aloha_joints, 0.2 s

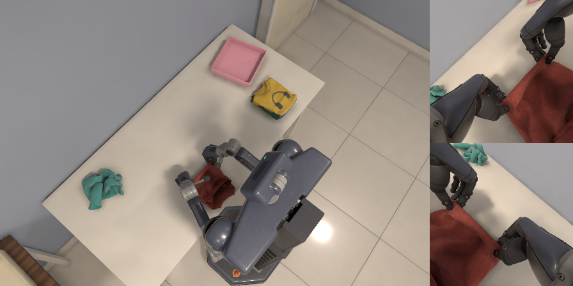R joints 27 -2 -36 115 9 -80 -2, 403 -100 48, -9 12 -99, 97 25 -6, 4, tips 15 29 125, 20 48 125, 3 48 126, -12 47 121, -27 49 110. L joints 22 2 -41 112 9 -80 3, 403 53 49, -10 -11 -99, -93 35 6, 4, tips 16 -32 125, 22 -51 126, 4 -50 127, -12 -47 121, -28 -49 110. Torso joints 577. Base. Camera -15 397 1747, 25 -32 -91, -76 -65 2
[0.382, 0.039, -0.717, 1.961, 0.150, -1.397, 0.054, 0.04, 0.016, -0.032, 0.125, 0.022, -0.051, 0.126, 0.004, -0.050, 0.127, -0.012, -0.047, 0.121, -0.028, -0.049, 0.110, 0.473, -0.036, -0.634, 2.014, 0.151, -1.405, -0.032, 0.04, 0.015, 0.029, 0.125, 0.020, 0.048, 0.125, 0.003, 0.048, 0.126, -0.012, 0.047, 0.121, -0.027, 0.049, 0.110, 0.577, 0.000, 0.000, 0.000]

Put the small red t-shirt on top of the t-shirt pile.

[0.384, 0.022, -0.710, 2.030, 0.145, -1.393, 0.040, 0.00, 0.017, -0.055, 0.117, 0.020, -0.039, 0.121, 0.005, -0.042, 0.123, -0.012, -0.047, 0.121, -0.028, -0.049, 0.110, 0.474, -0.050, -0.624, 2.080, 0.158, -1.402, -0.044, 0.00, 0.016, 0.051, 0.118, 0.020, 0.040, 0.121, 0.004, 0.042, 0.123, -0.012, 0.047, 0.121, -0.028, 0.050, 0.110, 0.578, 0.000, 0.000, 0.000]
